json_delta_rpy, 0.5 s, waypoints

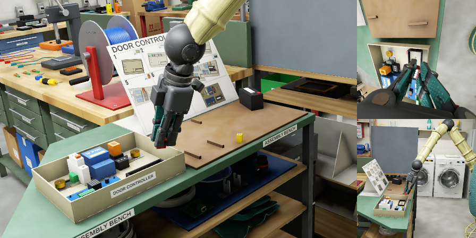R 713 21 107, 32 12 -94, -91 32 -27, 11. Camera -14 570 487, 72 -59 -35, -66 -75 -10

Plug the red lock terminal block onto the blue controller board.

{"arm": {"position": {"x": 21.8, "y": 148.4, "z": -6.1}, "rotation": {"roll": -6.4, "pitch": 15.0, "yaw": 13.2}, "grip": 0.00}}
